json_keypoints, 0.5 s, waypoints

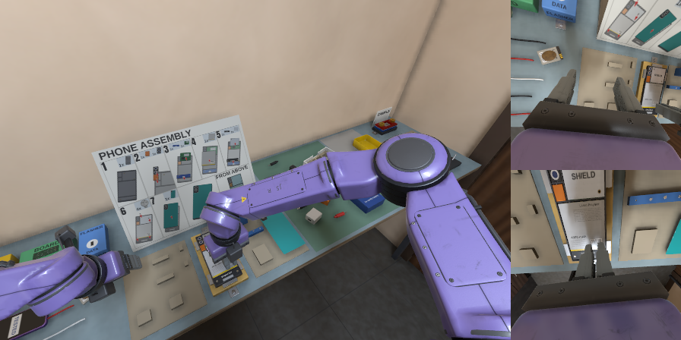R 457 -24 848, 1 1 -100, 36 -93 0, 10. L 456 224 909, 49 -3 -87, 22 -96 15, 70. Base. Camera 132 -19 1450, 73 -17 -66, -22 -97 0
{"right": {"points": [455.4, -24.7, 968.2, 451.5, -10.2, 848.2, 462.3, -37.8, 848.2]}, "left": {"points": [397.5, 227.4, 1013.9, 465.5, 181.1, 915.8, 446.0, 267.4, 902.3]}, "base": [0.0, 0.0, 0.000]}

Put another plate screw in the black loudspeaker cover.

{"right": {"points": [525.1, -79.0, 965.2, 527.8, -64.1, 845.2, 523.2, -93.6, 845.2]}, "left": {"points": [397.5, 228.0, 1013.9, 465.5, 181.5, 915.9, 445.8, 267.8, 902.2]}}
